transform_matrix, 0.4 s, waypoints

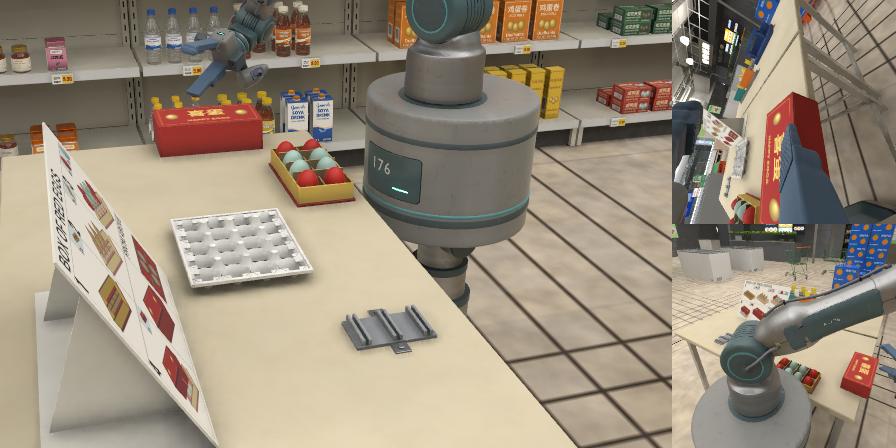R 298 -477 98, 87 30 -40, -34 -23 -91, 88. Base. Camera 1293 1113 673, -60 -67 -43, -75 66 2
matrix: 0.366 -0.338 0.867 0.298 -0.926 -0.229 0.301 -0.477 0.097 -0.913 -0.396 0.098; gripper: 0.088
base: 0.000 0.000 0.000

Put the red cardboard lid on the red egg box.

matrix: 0.726 -0.169 0.667 0.296 -0.683 -0.294 0.669 -0.483 0.083 -0.941 -0.329 0.083
